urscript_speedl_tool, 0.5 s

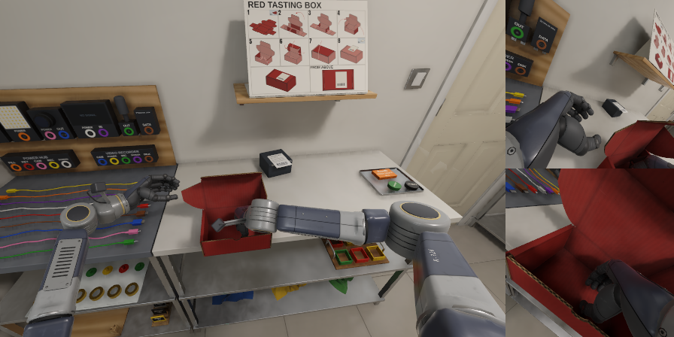R -36 560 418, -8 100 0, -28 -3 96, 30, tips 15 25 123, 21 69 125, 4 70 125, -12 70 122, -27 72 109. L -251 430 486, 92 34 22, 17 18 -97, 40, tips 15 -20 124, 21 -74 125, 4 -74 125, -13 -75 122, -27 -77 109. Base. Head -7 36. Camera 1397, 0 58 81, 100 0 0

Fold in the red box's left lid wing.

speedl(in_tool([0.000, 0.000, 0.000, 0.00, 0.00, 0.00]), a=5) # right
rq_move(234) # right
set_thumb([0.001, 0.023, -0.005]) # right
set_index([0.000, -0.012, -0.002]) # right
set_middle([0.000, -0.007, 0.000]) # right
set_ring([0.000, 0.000, 0.000]) # right
set_little([0.000, 0.000, 0.000]) # right
speedl(in_tool([-0.001, -0.002, 0.000, 0.00, 0.01, 0.00]), a=5) # left
rq_move(149) # left
set_thumb([0.000, 0.000, 0.000]) # left
set_index([0.000, 0.000, 0.000]) # left
set_middle([0.000, 0.000, 0.000]) # left
set_ring([0.000, 0.000, 0.000]) # left
set_little([0.000, 0.000, 0.000]) # left
set_base([0.000, 0.000, 0.000])
set_head([0.00, 0.00])
